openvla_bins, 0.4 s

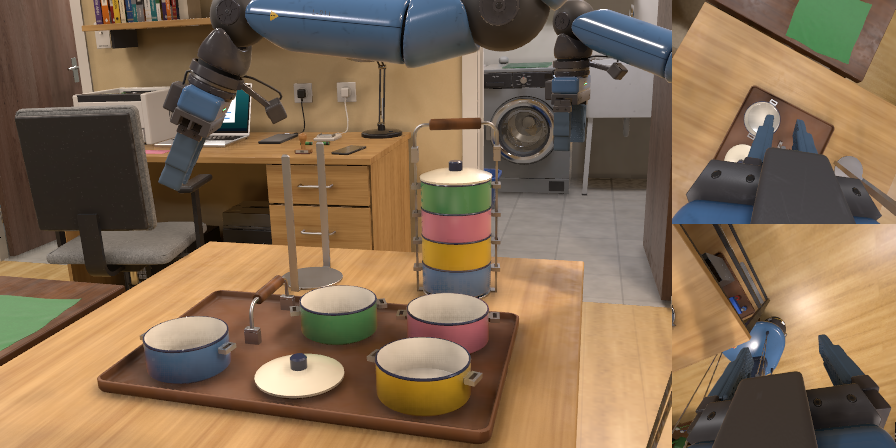R 451 -162 1386, 5 96 27, 54 -25 81, 94. L -211 -65 948, -42 87 26, 4 -27 96, 30. Base. Camera 436, -5 -96 -27

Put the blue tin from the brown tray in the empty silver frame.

129 159 136 128 128 128 255 129 158 136 128 128 128 80 128 128 128
